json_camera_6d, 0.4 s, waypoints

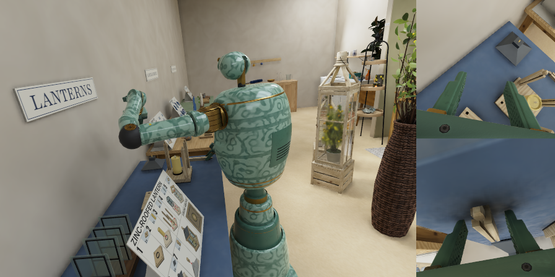R -7 140 1662, -63 72 29, -5 34 -94, 52. L -394 -63 1205, -29 59 75, 82 -26 52, 52. Base. Camera 689, -10 -94 -33
{"right": {"position": [-0.007, 0.140, 1.662], "rotation": [0.774, 0.608, 0.175, -0.053, 0.337, -0.940], "gripper": 0.052}, "left": {"position": [-0.394, -0.063, 1.205], "rotation": [-0.498, -0.767, 0.405, 0.817, -0.257, 0.517], "gripper": 0.052}, "base": [0.000, 0.000, 0.000]}

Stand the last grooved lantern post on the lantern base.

{"right": {"position": [-0.007, 0.139, 1.663], "rotation": [0.774, 0.608, 0.174, -0.054, 0.337, -0.940], "gripper": 0.000}, "left": {"position": [-0.394, -0.063, 1.205], "rotation": [-0.498, -0.767, 0.405, 0.817, -0.257, 0.517], "gripper": 0.052}, "base": [0.000, 0.000, 0.000]}
